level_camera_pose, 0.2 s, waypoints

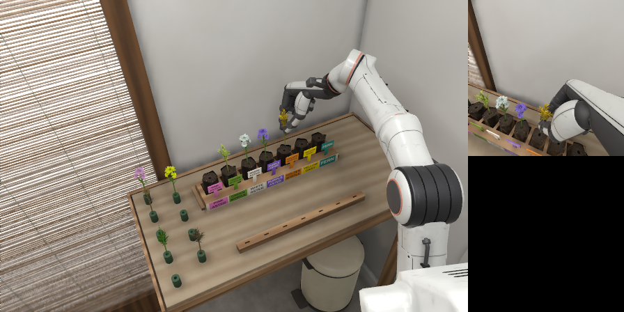R 104 731 897, -37 91 -17, -41 0 91, 0, tips 21 56 176, 23 75 178, 9 64 89, -14 60 79, -31 59 72. Base. Camera 918, -5 68 73, 100 8 0
R526683474463591483459500591000t500500500i500500500m500500500r500500500l500500500 B500500500

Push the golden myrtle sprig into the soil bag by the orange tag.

R526684475463591484460499592000t500507498i501493498m500499500l501500500
